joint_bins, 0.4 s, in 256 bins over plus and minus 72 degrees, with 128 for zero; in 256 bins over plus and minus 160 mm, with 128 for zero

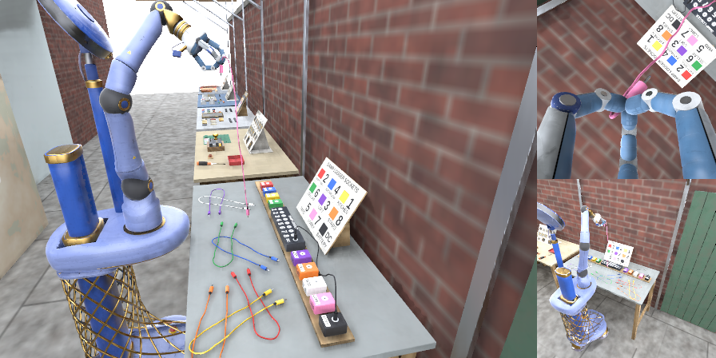R joints 104 18 146 57 -56 100 -80, 408 -57 1569, 71 -32 -63, 11 93 -34, 0, tips 0 -8 133, 6 3 130, -6 7 134. Torso joints 577. Base. Camera 344 -1199 1618, 17 91 -38, 98 -19 -2

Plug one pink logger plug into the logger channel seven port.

128 128 128 128 128 128 128 4 128 128 128 128 128 128 128 128 128 128 128 128 128
